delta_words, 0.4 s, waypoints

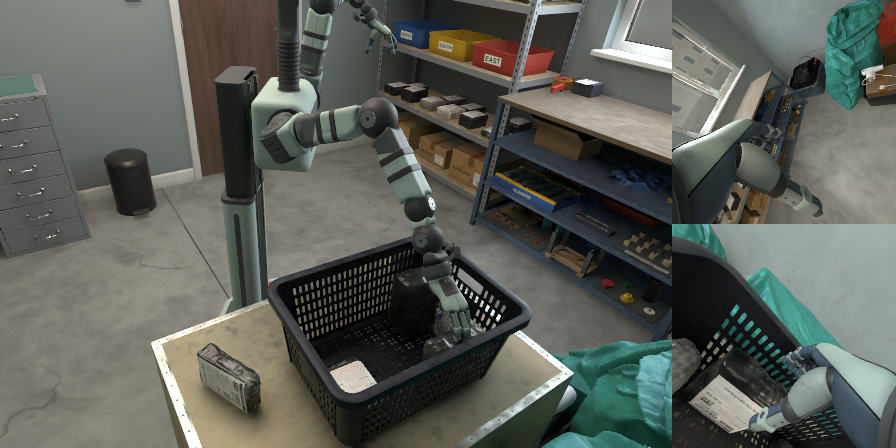R 288 727 718, 5 99 -10, 42 -11 -90, 75, tips 13 -4 105, 18 83 105, 4 84 105, -10 84 102. L 180 368 1748, 0 100 0, -100 0 8, 81, tips 13 10 103, 18 -89 104, 3 -89 105, -11 -90 102. Base. Camera 927, 2 55 84, 100 -4 0

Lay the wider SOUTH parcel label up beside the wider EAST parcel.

R right 6 down 35 away 2 ccw 5 open 1t500499500i500500500m500500500r500500500 L right 1 B500500500
